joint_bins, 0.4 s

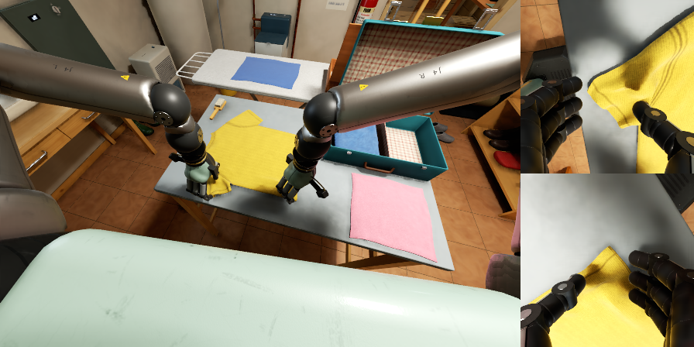R joints 112 19 -117 124 -63 7 57, 397 -68 55, 0 0 -100, -70 71 0, 45, tips 0 -32 145, 23 31 146, 0 30 147, -23 30 147. L joints 112 48 -120 136 -71 2 -21, 373 219 56, -1 1 -100, 96 -27 -1, 53, tips 0 36 145, 23 -34 147, 0 -34 147, -23 -34 147. Torso joints 704. Base. Head 8 58. Camera 123 10 576, 52 7 -85, 14 -99 0

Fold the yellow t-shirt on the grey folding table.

130 127 126 127 130 130 78 87 128 129 128 128 127 128 128 127 128 128 128 128 125 130 132 127 125 128 176 100 128 127 128 128 129 128 128 129 128 128 130 128 128 128 128 128 128 128
